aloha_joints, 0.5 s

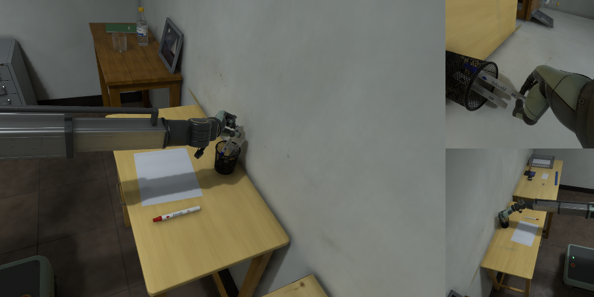R joints 2 82 190 191 71 -34 -156, 1017 62 164, 92 -11 -37, 12 99 0, 3, tips 18 33 106, 18 57 108, 6 45 63, -10 43 56. Torso joints 606. Camera 564 -604 731, 40 66 -64, 90 -41 13
[0.033, 1.427, 0.190, 0.191, 1.244, -0.601, -2.714, 0.03, 0.018, 0.033, 0.106, 0.018, 0.057, 0.108, 0.006, 0.045, 0.063, -0.010, 0.043, 0.056, 0.606]

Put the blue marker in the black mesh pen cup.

[0.032, 1.371, 0.191, 0.191, 1.357, -0.578, -2.852, 0.00, 0.018, 0.038, 0.104, 0.020, 0.051, 0.105, 0.006, 0.045, 0.063, -0.010, 0.043, 0.056, 0.606]
